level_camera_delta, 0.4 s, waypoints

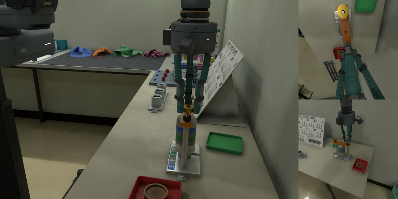R 99 236 576, 0 100 0, 90 0 43, 29. Base. Camera 429, 0 36 93, 100 -1 0

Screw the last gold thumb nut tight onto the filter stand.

R500505500500500500492 B500500500
